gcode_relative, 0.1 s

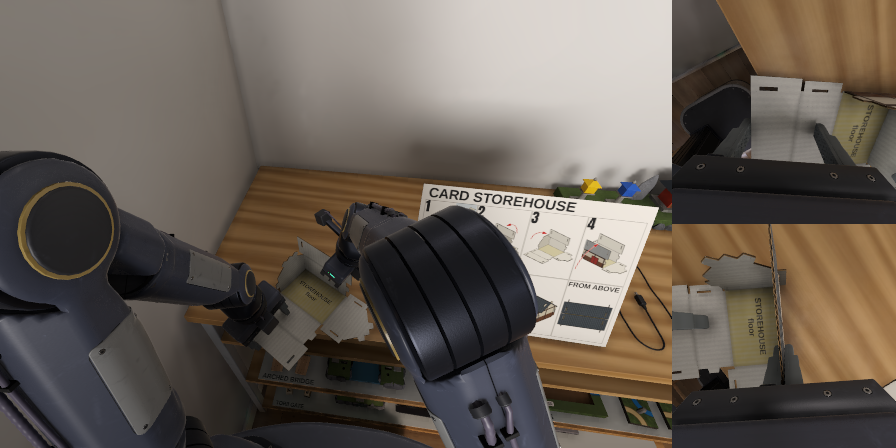R 455 49 61, 17 23 -96, 85 -53 2, 2. L 342 183 14, 18 -11 -98, 83 -52 21, 80. Base. Camera 52 10 653, 69 7 -72, 11 -99 0

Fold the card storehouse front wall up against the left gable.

T1 G91 G1 X0.0 Y0.0 Z0.0 A0.0 B0.0 C0.0 S0.0
T2 G91 G1 X3.4 Y-1.0 Z14.0 A-1.1 B0.6 C0.0 S79.5
